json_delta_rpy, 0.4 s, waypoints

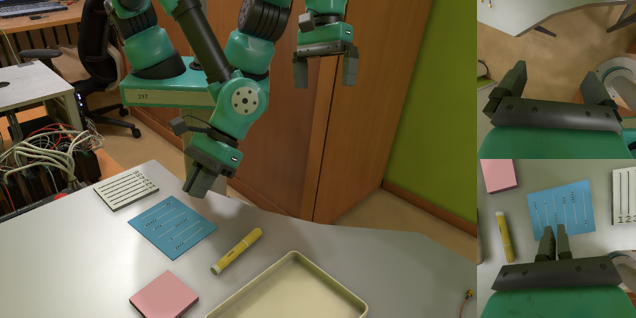R 679 106 63, 50 -42 -76, -64 -77 0, 8. L 517 345 224, 44 6 -90, -53 -79 -31, 94. Camera 1220 231 504, -83 -6 -56, -8 100 1

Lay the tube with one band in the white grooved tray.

{"right": {"position": {"x": 54.7, "y": -16.8, "z": -37.2}, "rotation": {"roll": -0.1, "pitch": -0.8, "yaw": -0.4}, "grip": 0.09}, "left": {"position": {"x": 0.1, "y": 0.0, "z": 0.0}}}
